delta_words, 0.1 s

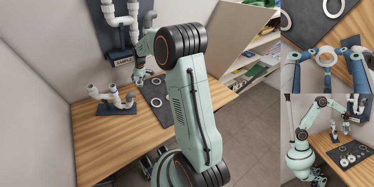R -4 535 544, 0 100 0, -75 0 -67, 50, tips 0 -33 146, 26 15 146, -30 19 146. Base. Camera 708, 0 78 63, 100 0 0

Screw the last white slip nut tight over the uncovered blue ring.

R left 25 up 38 near 23 tipnear 1 ccw 15 close 15t500533484i461477471m542474472 B500500500
